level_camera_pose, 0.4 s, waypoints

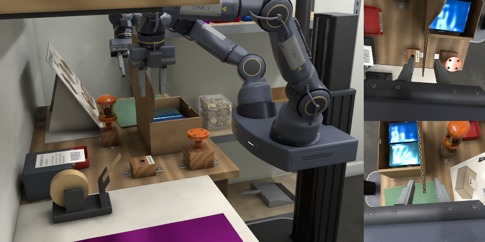R -182 294 1310, 17 81 -57, -96 0 -29, 40. L -83 267 975, -4 99 13, 96 0 29, 40. Base. Camera 479, -1 34 94, 100 3 0
R454573578517581443404500471040 L479567494496599513596500529040 B500500500

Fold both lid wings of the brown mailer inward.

R455573578517581443404500471000 L479567494496599513596500529000 B500499499
